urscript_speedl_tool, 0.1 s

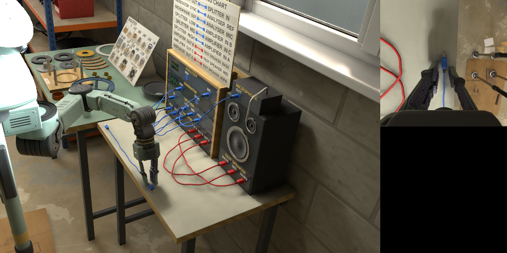R -88 925 1111, 12 97 -21, -86 0 -51, 21. Base. Camera 954, 4 52 85, 100 -7 0

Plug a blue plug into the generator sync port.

speedl(in_tool([0.000, -0.003, 0.010, 0.00, 0.00, 0.00]), a=5)
rq_move(210)
set_base([0.000, 0.000, 0.00])
